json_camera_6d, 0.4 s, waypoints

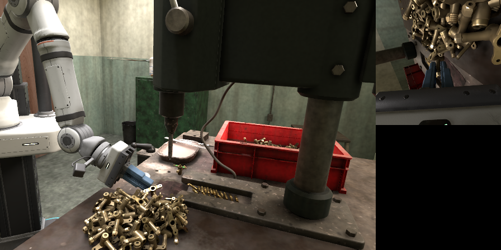R -106 153 648, 84 53 -7, -48 81 35, 8. Camera 364, 5 -97 -26
{"arm": {"position": [-0.106, 0.153, 0.648], "rotation": [-0.240, 0.258, -0.936, -0.480, 0.806, 0.346], "gripper": 0.008}}

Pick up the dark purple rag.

{"arm": {"position": [-0.106, 0.158, 0.644], "rotation": [-0.257, 0.266, -0.929, -0.510, 0.780, 0.364], "gripper": 0.008}}
